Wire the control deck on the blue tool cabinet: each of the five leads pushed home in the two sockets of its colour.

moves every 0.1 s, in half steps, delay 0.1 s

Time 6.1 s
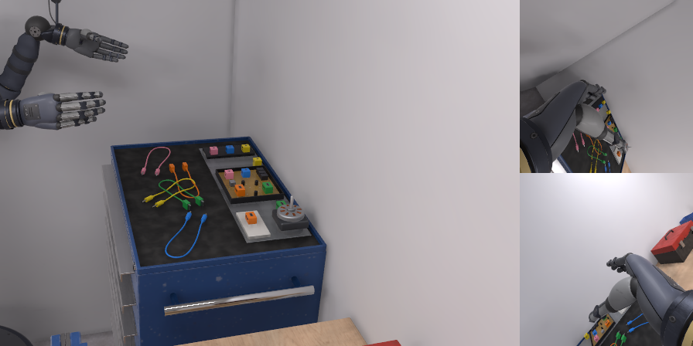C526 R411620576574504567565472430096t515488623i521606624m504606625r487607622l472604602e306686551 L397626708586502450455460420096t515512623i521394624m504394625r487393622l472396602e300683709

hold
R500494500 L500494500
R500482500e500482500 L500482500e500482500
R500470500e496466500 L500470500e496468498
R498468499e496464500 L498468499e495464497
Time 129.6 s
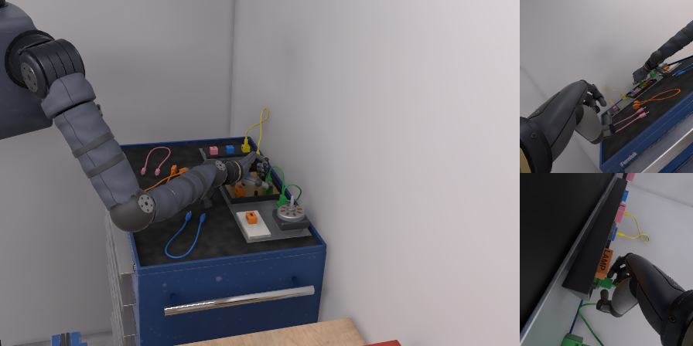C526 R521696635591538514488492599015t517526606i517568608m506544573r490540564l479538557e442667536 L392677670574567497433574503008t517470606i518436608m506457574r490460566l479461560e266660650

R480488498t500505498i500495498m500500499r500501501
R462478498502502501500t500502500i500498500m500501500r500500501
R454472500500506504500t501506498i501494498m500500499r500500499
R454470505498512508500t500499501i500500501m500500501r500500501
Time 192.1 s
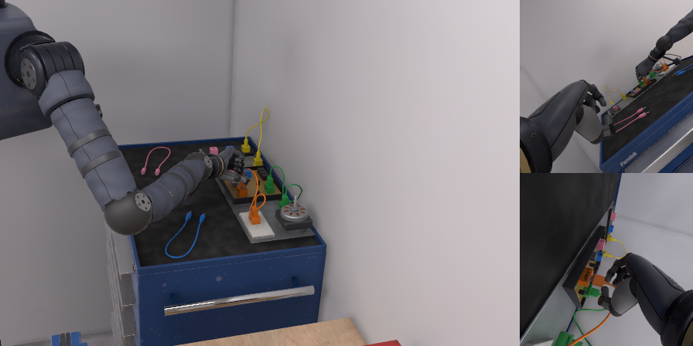C526 R503691630584546529469495595003t518532607i519556609m506544574r490540566l479539560e444658519 L392677670574567497433574503008t517470606i518436608m506457574r490460566l479461560e265660650

R500498500t502515492i503486492l501500497
Rt501511494i502490494m500500497r500500497l501500497
Rt501513494i501489494m500500497r500500497
R498502499t501514492i501488493m500500497r500500497l500500498
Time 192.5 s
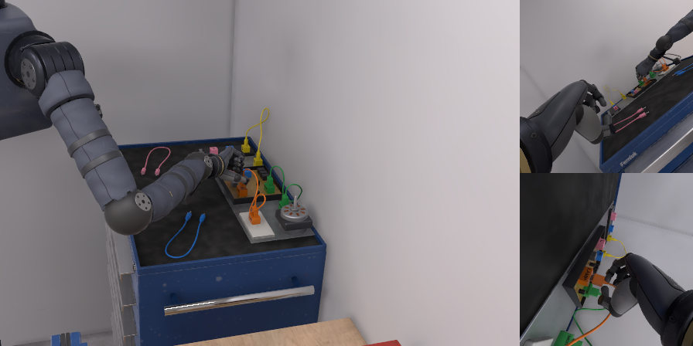C526 R503691630584546529469496595001t519533607i521555608m507544571r490540563l479539557e444658519 L392677670574567497433574503008t517470606i518436608m506457574r490460566l479461560e265660650

Rt501512494i500489494m500500497r500500497l500500498
R498504499t501510495i502491495m500500497r500500497l500500498
Rt501512494i502489494m500500497l500501498
Rm500500497r500501498l500501498
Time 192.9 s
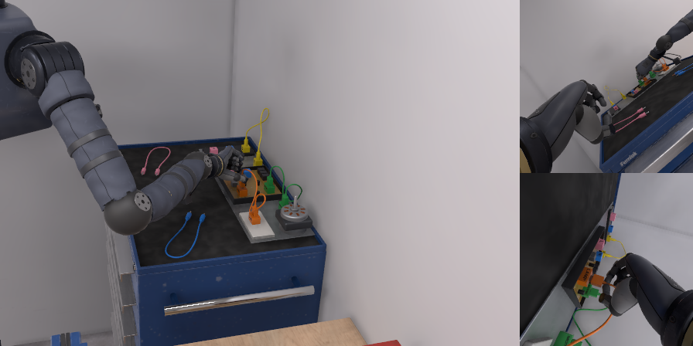C526 R503691630584546529469495595000t518537605i519552606m507544567r491540560l479539554e444658519 L392677670574567497433574503008t517470606i518436608m506457574r490460566l479461560e265660650

R500506500i502488493
Rt501513493i502488493m500501498r499501498l500501499
Rr499501499l500501499
hold
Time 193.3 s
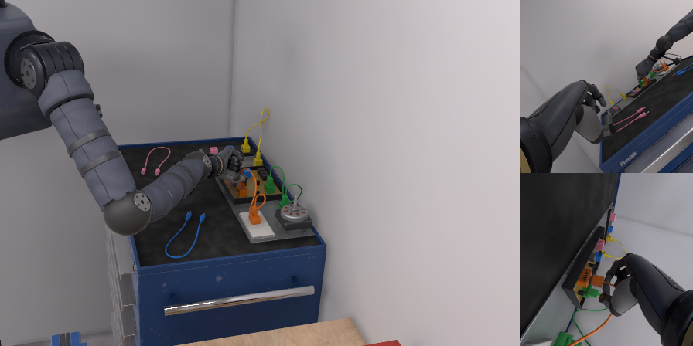C526 R502691630584546530469495595000t517538605i520552607m507544563r490541557l479541552e443658519 L392677670574567497433574503008t517470606i518436608m506457574r490460566l479461560e265660650

Rt503515491i503486491r500502499
R501508498t503521486i504481486
R502512496t504522485i505480485
R502514496l500501500
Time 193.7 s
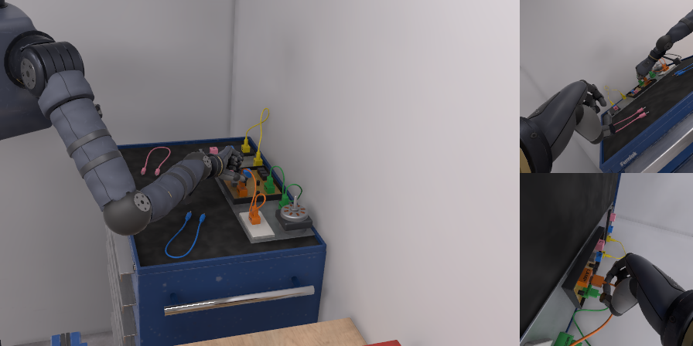C526 R502691630584546530469495595000t517539604i519551606m507545563r490543556l478541551e443658519 L392677670574567497433574503008t517470606i518436608m506457574r490460566l479461560e265660650

R502518496t504520487
R500520496i505480485
R501522494t504520486i505480484
R503526495
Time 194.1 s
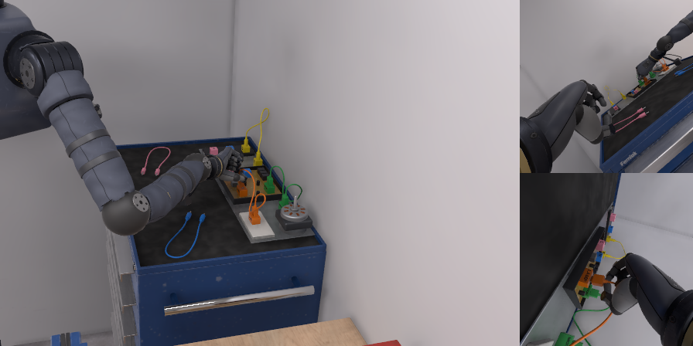C526 R502691630584545530469495595000t517541604i520550606m507545563r490543556l478542551e443658519 L391677670574567497433574503008t517470606i518436608m506457574r490460566l479461560e265660650

R503528495t504521485
R503530495
hold
hold
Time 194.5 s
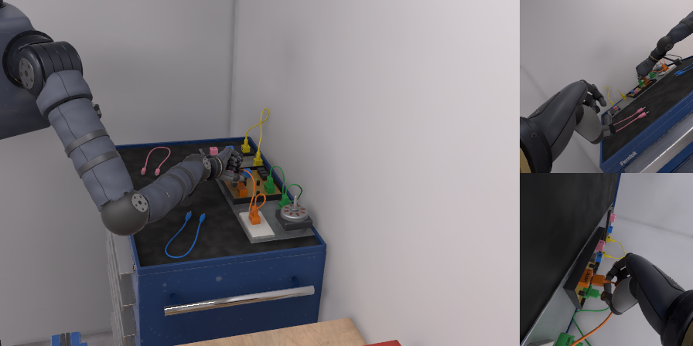C526 R502691630584545530469494595000t517542605i519550607m507545563r490543556l478542551e443659519 L391677670574567497433574503008t517470606i518436608m506457574r490460566l479461560e266660650

Ri505479483
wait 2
R505524496t504517488i504482486
R505520496t504515490i504484488
R504516497t503513492i503485490
R504512497t503512493i503486491
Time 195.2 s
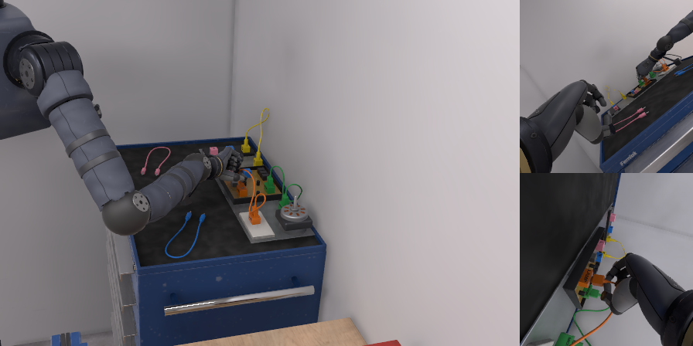C526 R502691630584546530469495595000t517541605i519550607m507545563r490543556l478542551e443658519 L391677670574567497433574503008t517470606i518436608m506457574r490460566l479461560e265660650

R505510498t503511494i503487492
R507510499i502488492
R509510500t502511494
R509510500t502510494i502489492
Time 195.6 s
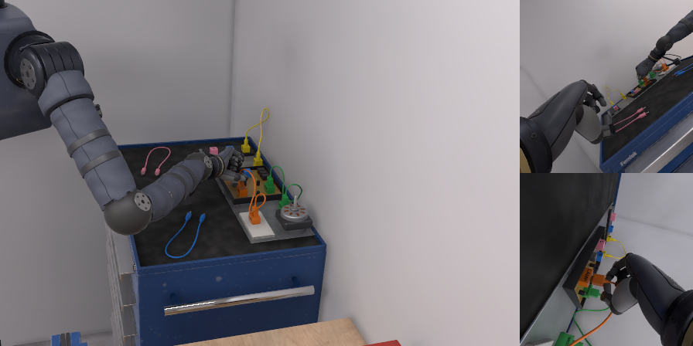C526 R503691630584546530469495595000t517541605i520550607m507545563r490543556l478542551e444658519 L392677670574567497433574503008t517470606i518436608m506457574r490460566l479461560e265660650

Ri502489493
Rt502510495
hold
hold
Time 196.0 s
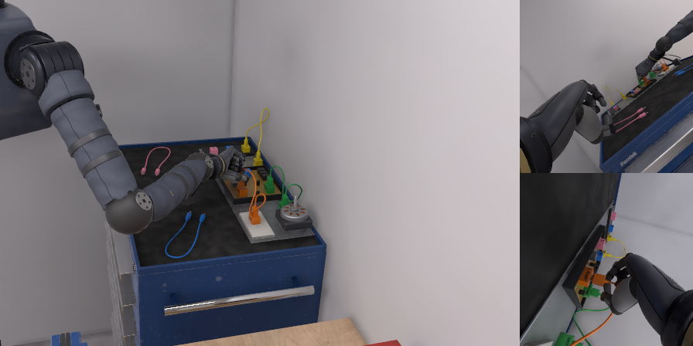C526 R504691630584546530469495595000t517541605i520550607m507545563r490543556l478542551e444658520 L392677670574567497433574503008t517470606i518436608m506457574r490460566l479461560e265660650

R501506498t502508496i502492494m500500501l500499500
R500504500t501499499i500502498m500499505r500499502l501498502
Rt501489501i498514500m500499510r500498507l501498506
R500502500t501485503i498517501m500500507r500498505l501498507
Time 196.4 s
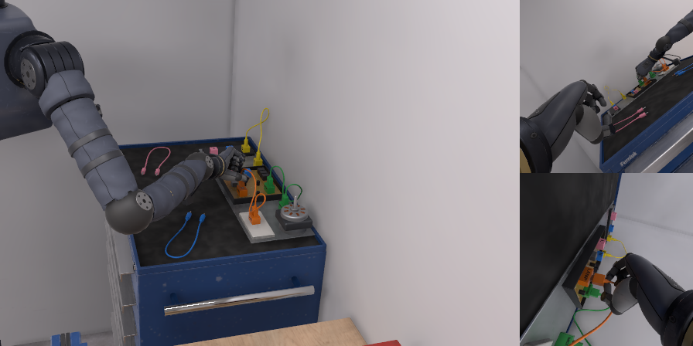C526 R503691630584546529469495595000t516540604i519552607m507544566r490542557l478541552e444658520 L392677670574567497433574503008t517470606i518436608m506457574r490460566l479461560e265660650

R496500500497500496500t501486503i498515501m500500504
R492498498495500493500t501491501m499500503r500500502
R492500498t500498499i500502500m499500503r500500502l500500502
R492504498t500501499i500499500r500500502
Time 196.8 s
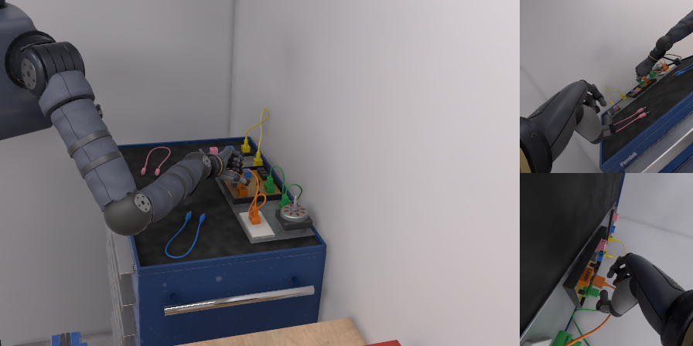C526 R502691630585544528469498595017t517525607i517569608m506543573r490541563l479539558e443659520 L392677670574567497433574503008t517470606i518436608m506457574r490460566l479461560e265660650

R495506497m500500501r500500502
R498510499r500500502
R500512500
R500510500
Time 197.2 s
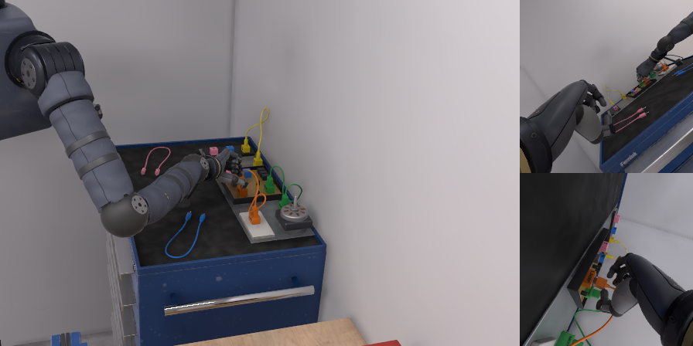C526 R502693630585544528469499595015t517526606i517568608m506543574r490540565l478539560e442660519 L392677670574567497433574503008t517470606i518436608m506457574r490460566l479461560e265660650

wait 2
R500500500
hold
R502500501
R504500502498500508500
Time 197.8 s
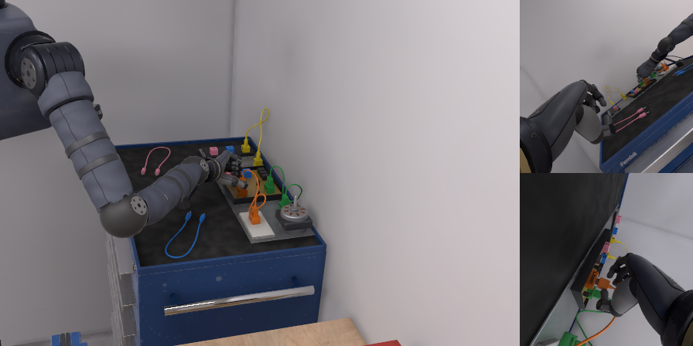C526 R502694630585544528469499595014t517526606i517568608m506543574r490540566l479539560e441660520 L392677670574567497433574503008t517470606i518436608m506457574r490460566l479461560e265660650

R506498501495498513500
R505498498497498510500
hold
hold
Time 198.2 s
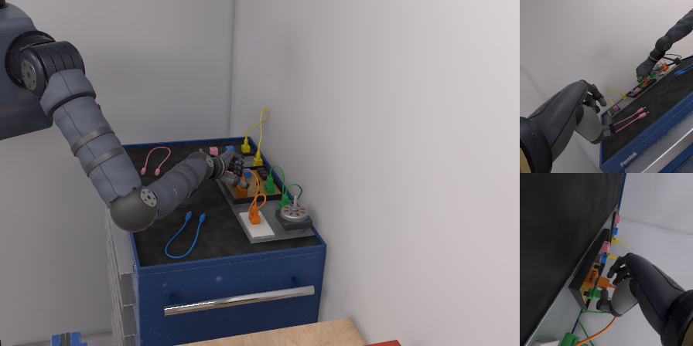C526 R502694630582550528468498595014t517526606i517568608m506543574r490540566l479539560e446656519 L392677670574567497433574503008t517470606i518436608m506457574r490460566l479461560e265660650

hold
hold
Rt500503500i500496500
Rt500504500i501495500
